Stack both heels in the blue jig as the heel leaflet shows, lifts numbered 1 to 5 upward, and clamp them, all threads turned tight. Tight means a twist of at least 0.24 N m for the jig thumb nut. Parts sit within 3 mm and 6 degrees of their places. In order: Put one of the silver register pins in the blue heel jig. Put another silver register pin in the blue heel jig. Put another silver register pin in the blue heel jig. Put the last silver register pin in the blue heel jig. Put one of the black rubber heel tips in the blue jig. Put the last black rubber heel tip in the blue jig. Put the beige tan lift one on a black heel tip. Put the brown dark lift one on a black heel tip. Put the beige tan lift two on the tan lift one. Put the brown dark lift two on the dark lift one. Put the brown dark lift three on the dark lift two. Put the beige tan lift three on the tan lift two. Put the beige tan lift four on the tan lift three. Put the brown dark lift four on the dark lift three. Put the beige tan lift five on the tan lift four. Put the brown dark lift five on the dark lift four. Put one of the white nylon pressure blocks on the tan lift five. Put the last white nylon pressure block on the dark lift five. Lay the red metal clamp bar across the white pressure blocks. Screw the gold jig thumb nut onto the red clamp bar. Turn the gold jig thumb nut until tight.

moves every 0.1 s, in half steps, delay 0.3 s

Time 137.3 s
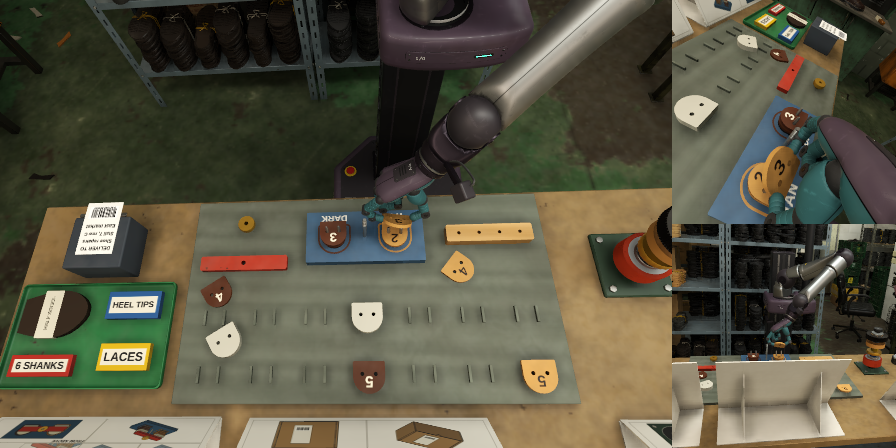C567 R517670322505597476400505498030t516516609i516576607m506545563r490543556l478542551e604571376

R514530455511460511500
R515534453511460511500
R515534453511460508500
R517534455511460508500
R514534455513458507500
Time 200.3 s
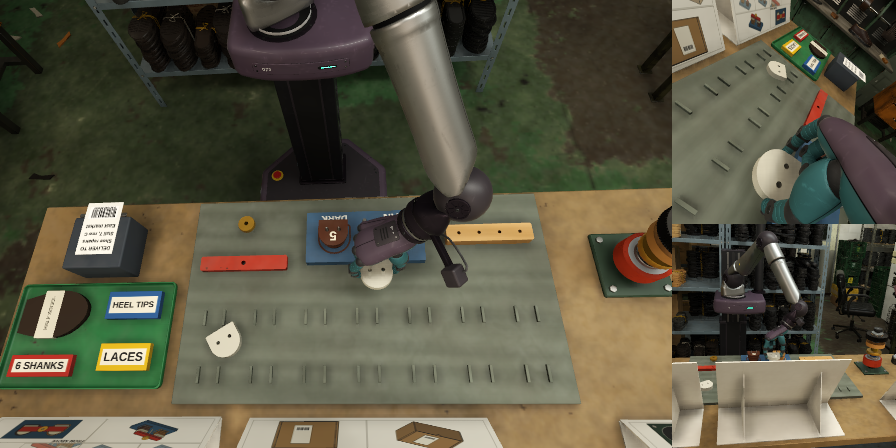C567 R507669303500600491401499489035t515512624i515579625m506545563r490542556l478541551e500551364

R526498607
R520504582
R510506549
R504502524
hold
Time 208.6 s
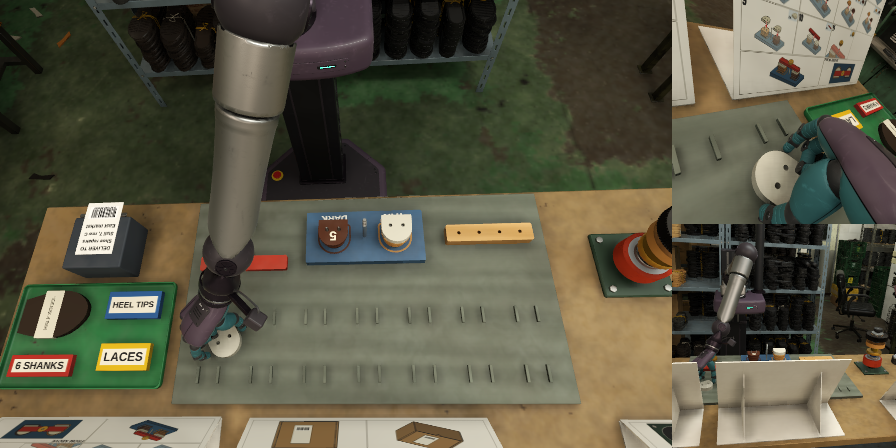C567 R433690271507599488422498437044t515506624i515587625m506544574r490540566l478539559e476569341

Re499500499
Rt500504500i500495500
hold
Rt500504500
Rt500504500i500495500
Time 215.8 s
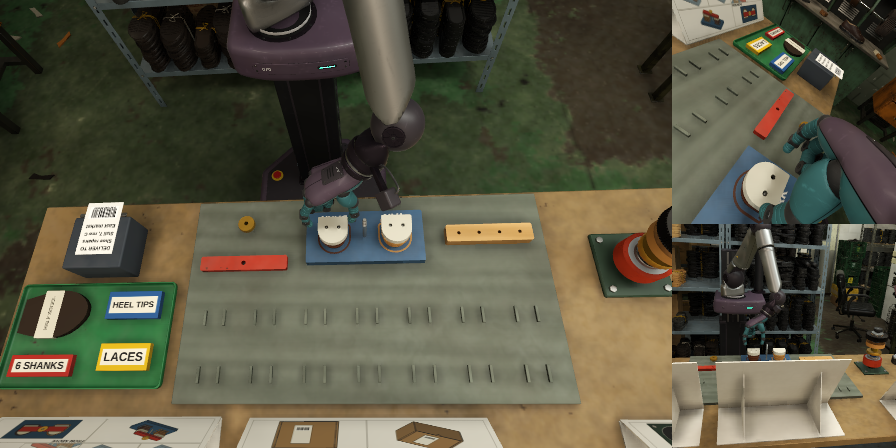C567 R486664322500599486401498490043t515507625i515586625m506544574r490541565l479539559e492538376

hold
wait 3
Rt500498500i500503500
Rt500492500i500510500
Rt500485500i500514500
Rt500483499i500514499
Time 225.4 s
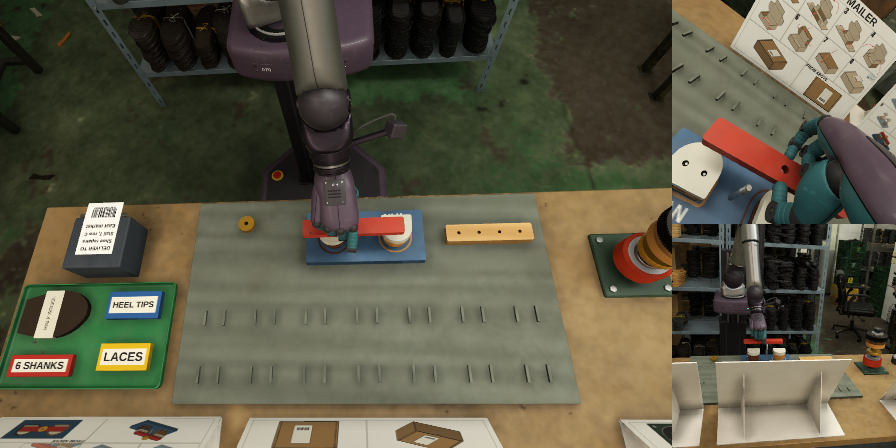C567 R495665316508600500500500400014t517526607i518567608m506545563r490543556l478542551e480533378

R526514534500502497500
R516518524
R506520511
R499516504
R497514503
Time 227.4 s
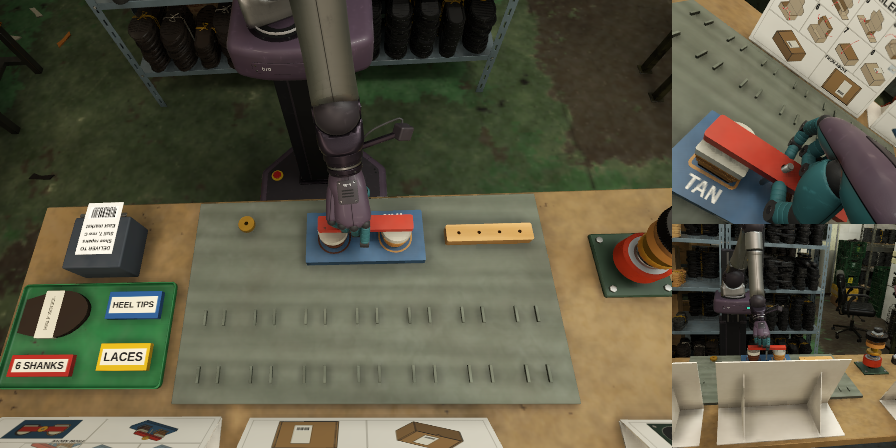C567 R501676322509600500503500400015t519526606i518566607m506545563r490543556l478542551e485540369

R497496506
R496496507
hold
R496496504
R496498501
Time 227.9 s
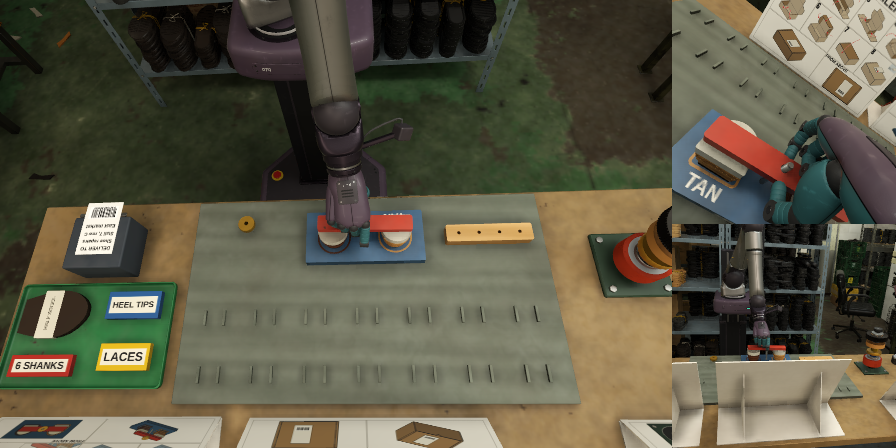C567 R501676322509600501503501400014t519526607i518566608m506545563r490543556l478542551e484539369

R499500501
hold
R500500503
hold
R500502503
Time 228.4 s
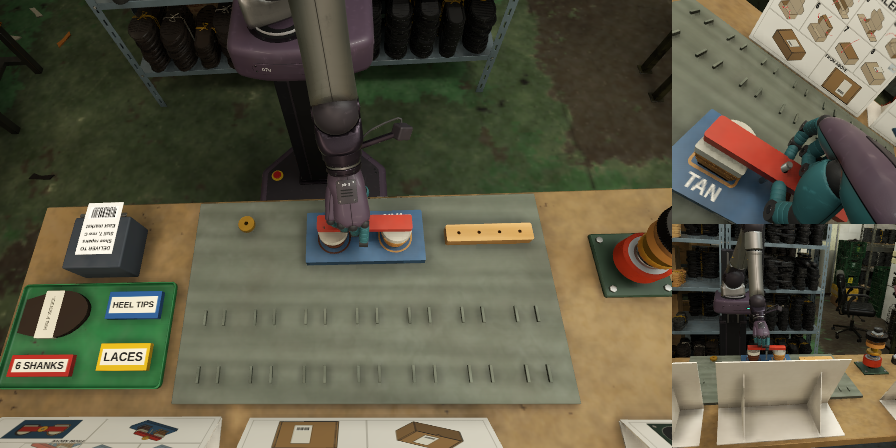C567 R500676322509600501503501400014t519526607i518566608m506545563r490543556l478542551e484539369

R497504503
R497504503
hold
hold
hold
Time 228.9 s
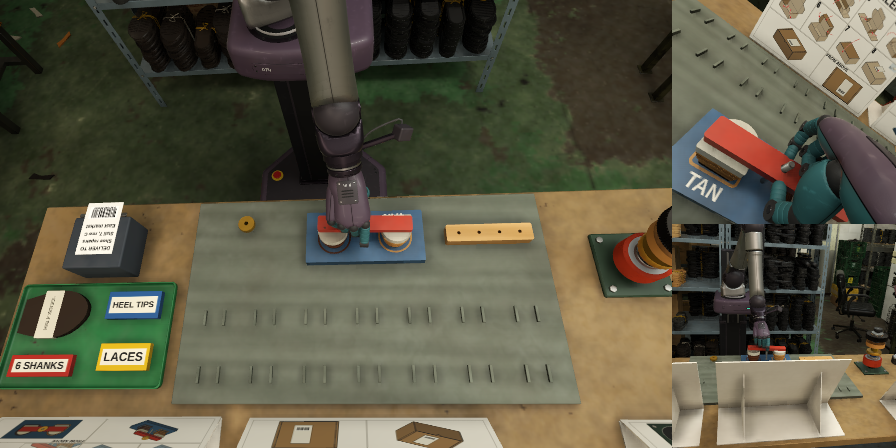C567 R501677322509600501503501400014t519526607i518567608m506545563r490543556l478542551e485540368

R497500503t500507497i501493497
Rt500499500i500499500
Rt500498500i500502500
Rt500495501i500504500
Rt499493499i499509499m500499503r500499502l500499502
Rt498493499i498509499m500500506r500497503l500498504
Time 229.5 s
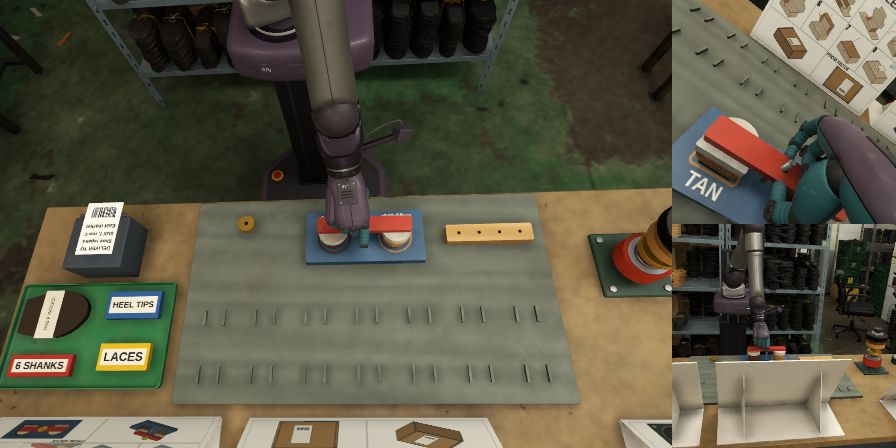C567 R500677322509600501503501400016t519525607i518568608m506545563r490543556l478542551e485540368

R499498501t498496499i499505499m500500506r500498506l500499503
Rt498499500i499501500m500500506r500499504l501498503
R499490501i500499500m500499505l501498503
R499478501m500499504r500500502
R499456501r500500502l500500502
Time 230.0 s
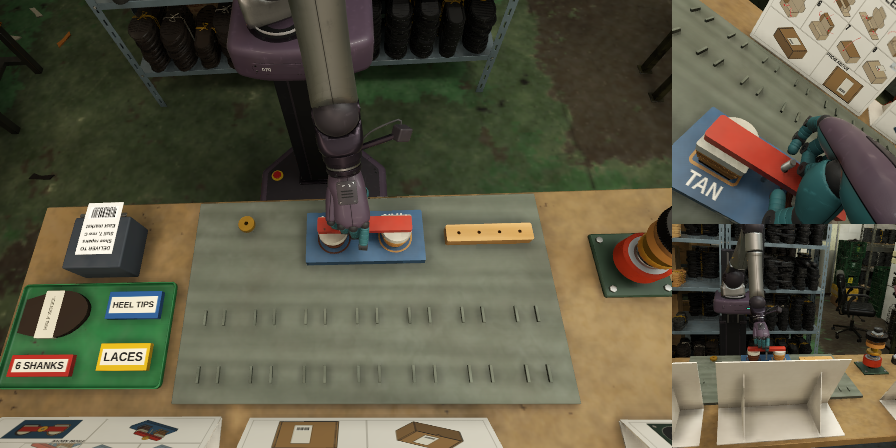C567 R500677323509600501503501400027t517518606i517576607m506544570r490540561l478540555e485540368

R499430501m500500501r500500502
R499422501r500500502l500500501
R497432503r500500502l501500501
R497458503r500500502l501500501
R499480501500498500500
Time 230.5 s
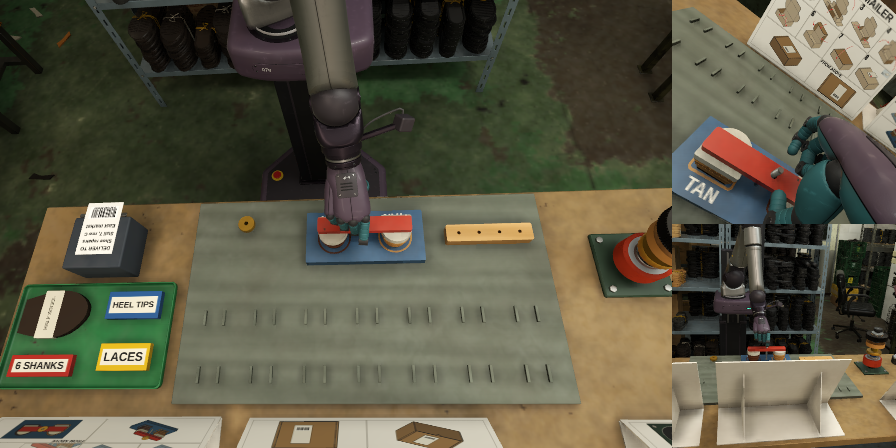C567 R501667322509600501503500400026t516518606i517576607m506543574r490540564l478538558e482533379

Rl500501501
hold
R499498501
hold
Rt500500501i499501502
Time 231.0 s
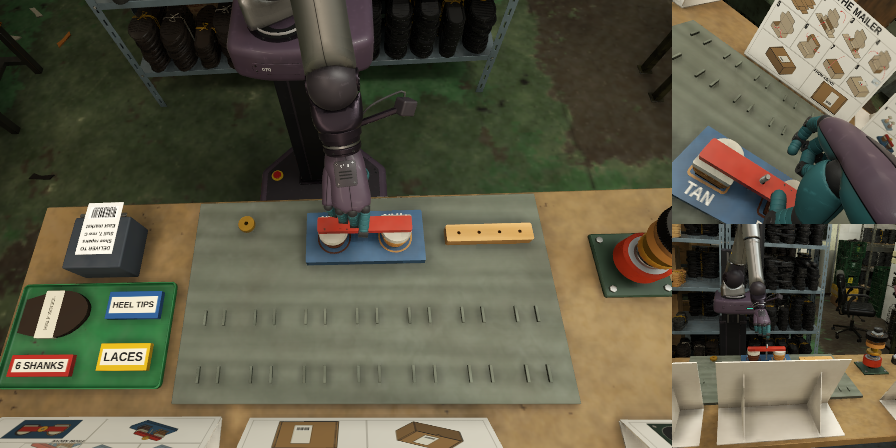C567 R501661323509600501504501400026t516518606i517576607m506543574r490540566l479539560e481530385

Rt501496508i498507510
Rt503486516i498518517
Rt500476516i499523514
Rt498476509i501518507
Rt499484502
Rt499493499i501505499
Rt499497499
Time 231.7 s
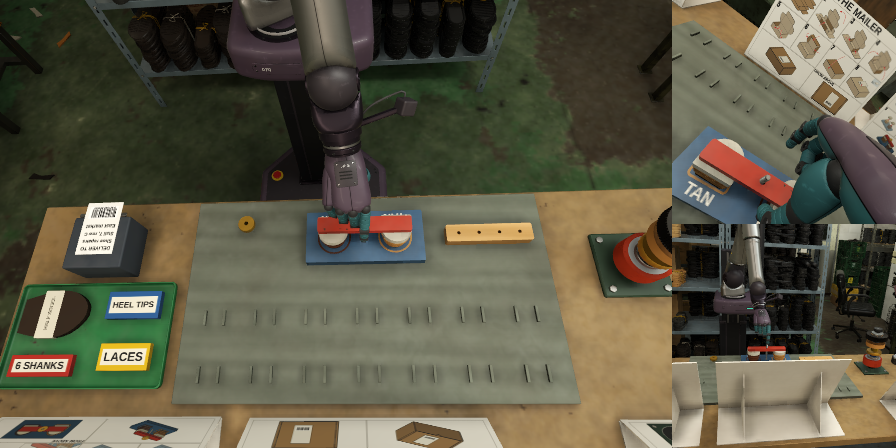C567 R501661323509600501504500400061t517496625i514601625m506543574r490540566l479539560e481530385

hold
Rt499504501i500495501
R489498503500496500500t500511501i500484501
R479498504499490501500t500515501i500484501
R456502507497478500500t500512500i500487500
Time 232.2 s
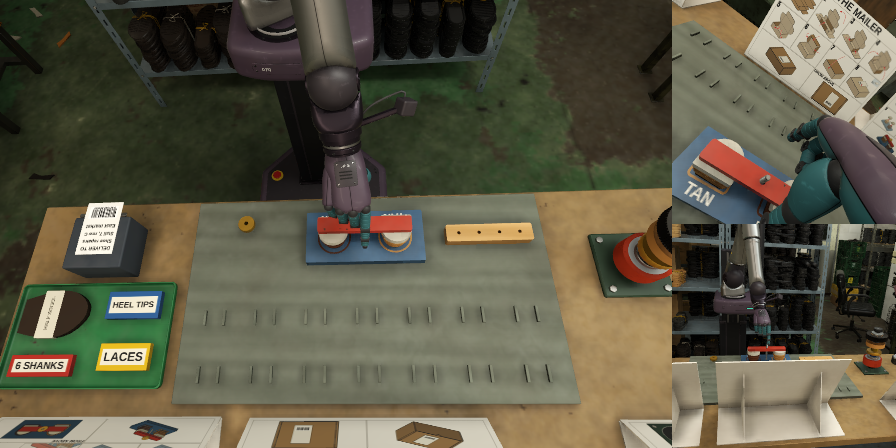C567 R501661323509600501504500400070t515489623i515604624m506543574r490540566l479539560e481530385

R438506509496466501500t500510500i500487500e411500474
R424510512496458501500t500512500i500489500e397504474
R419512513497454503500t500512500i500495500e394508479
R419512516497454503500t500501500i500498500e385512485
R418512515497454503500t500507499i500491499m500500499r500500499l500500499e377518494
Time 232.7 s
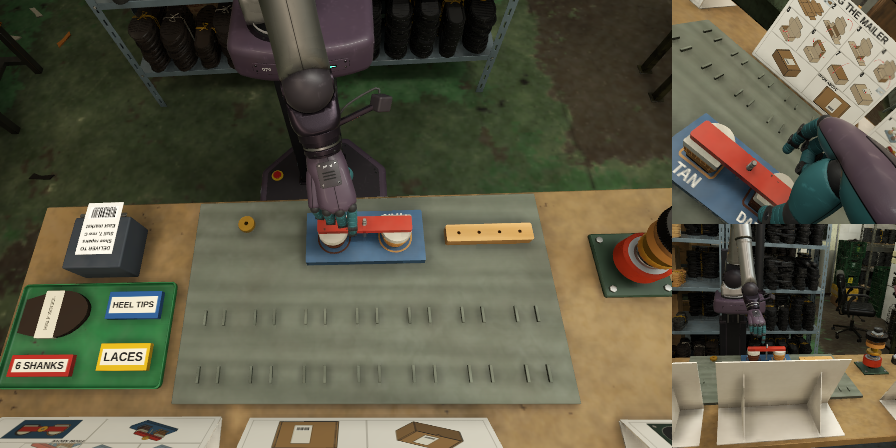C567 R491662323507600500522499402039t515508625i515580625m506543574r490540566l479539560e467530381

R419512513496454501500t500499500i500498500m500500501r500500501l501500500e373524504
R418512512496454501500t501510499i501490499m500500499r500500499l500500499e385526508
R421514512497454503500t500501500i500504500m500500501r500500501l500500501e421522503
R417522513497452503500e450522490
R414532516499450504500i499506501e464528476
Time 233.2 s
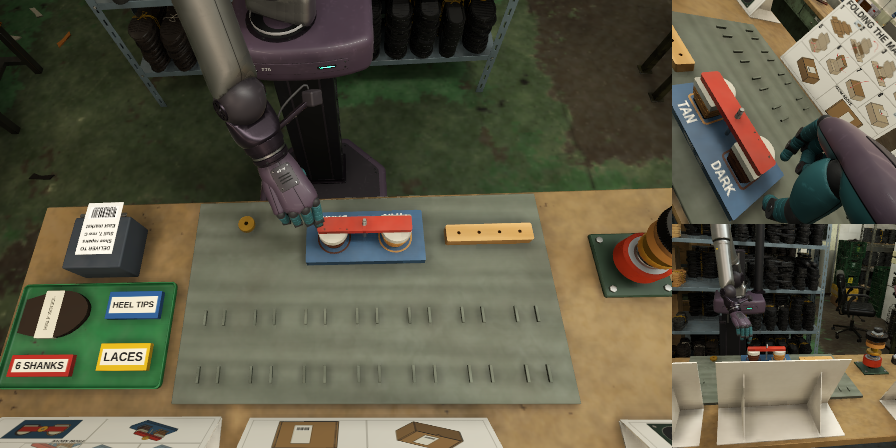C567 R473665326505600500555497416028t515516624i516574625m506543574r490540566l479539559e441534380

R410540518499448504500e464534468
R408546519500448506500e462540462
R410548518500448506500
R414546516500450506500
R431542513500460503500
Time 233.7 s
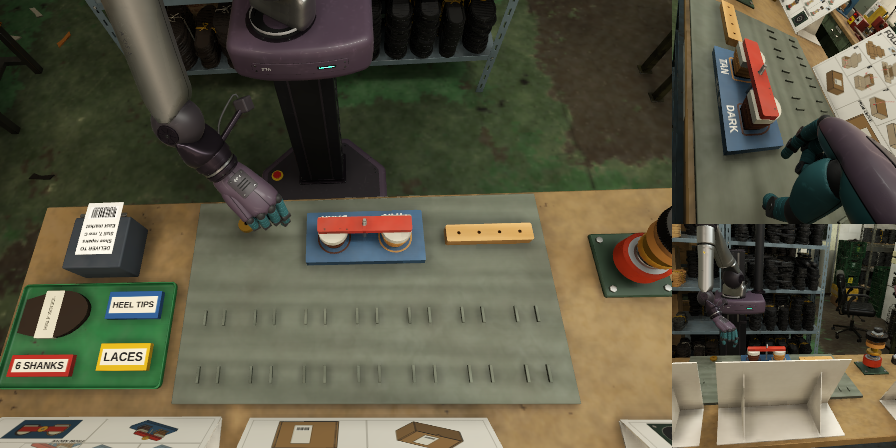C567 R453672329503600499582498443028t515517624i515578626m506543574r490540566l478539560e430540375

R455540509501474501500
R479528504500486500500
R493514501
hold
hold
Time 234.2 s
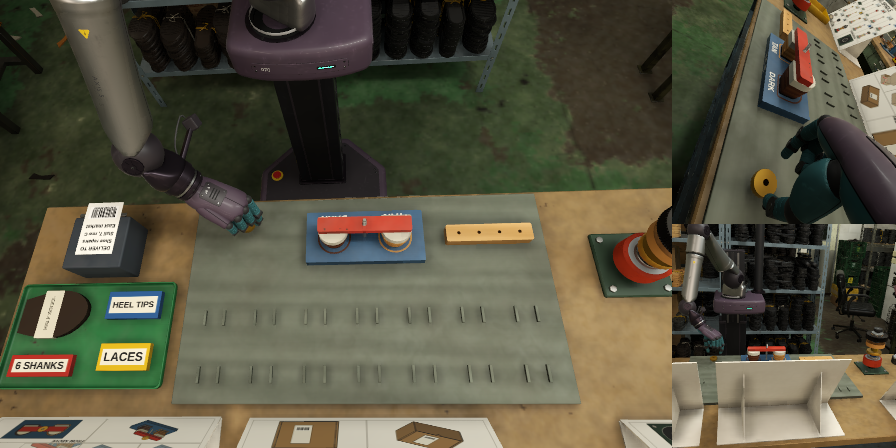C567 R439682331501600500595499468028t515517624i515577626m506543574r490540566l478539560e424550368

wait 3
R501498501
hold
hold
R501514504
R503526506
R501534504
R500530503e479524490
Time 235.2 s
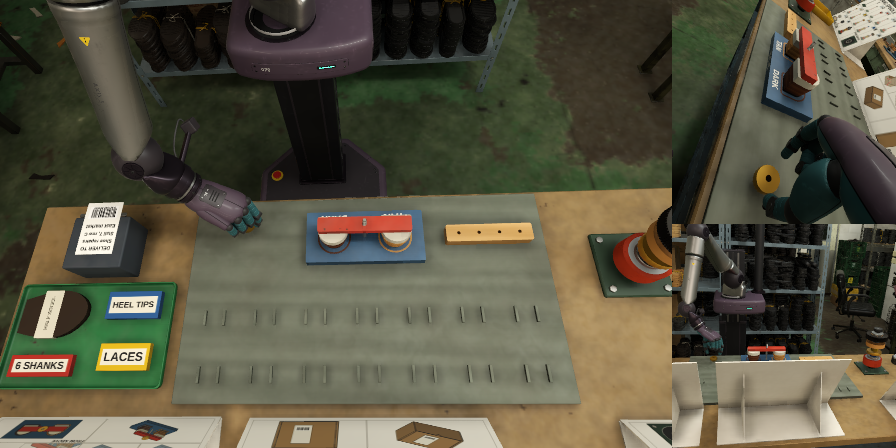C567 R439683331501600500595499469028t515517624i515577626m506543574r490540566l478539560e423550367

R500520503499500501500
R500510503
hold
hold
hold
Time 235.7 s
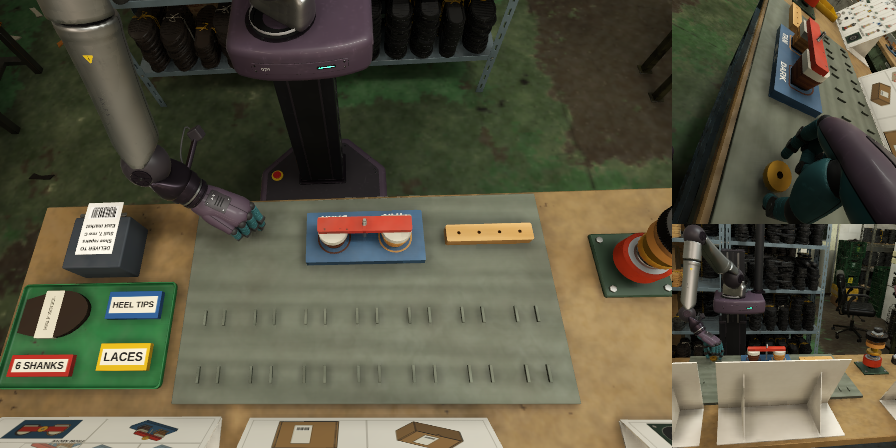C567 R439689331500600499595500469028t515517624i515577626m506543574r490540566l478539560e420555365

Rt500506500i500494500
hold
Ri500494500
Rt500504500i500494500
Rt500499500i500494500
Ri500494500
